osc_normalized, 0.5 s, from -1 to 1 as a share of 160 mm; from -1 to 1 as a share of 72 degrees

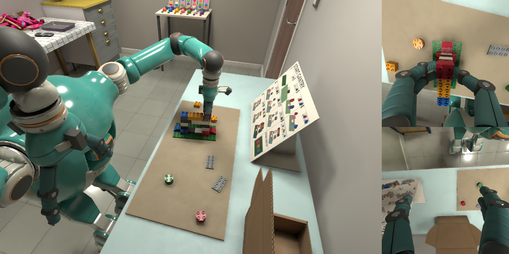R 311 -231 1117, 0 0 -100, 0 100 0, 126, tips 0 -75 146, 12 74 147, -12 74 147. L 470 278 923, -1 4 -100, 15 -99 -4, 26, tips 0 21 145, 12 -22 146, -12 -22 146. Base. Camera 562 -395 1454, -17 72 -67, 97 25 2

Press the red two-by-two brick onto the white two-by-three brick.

[0.000, 0.000, 0.000, 0.000, 0.000, 0.000, -1.00, 0.000, 0.000, 0.000, 0.000, 0.000, 0.000, 0.000, 0.000, 0.000, -0.004, 0.003, -0.083, 0.000, 0.000, 0.000, 0.83, 0.000, 0.000, 0.000, 0.000, 0.000, 0.000, 0.000, 0.000, 0.000, 0.000, 0.000, 0.000]
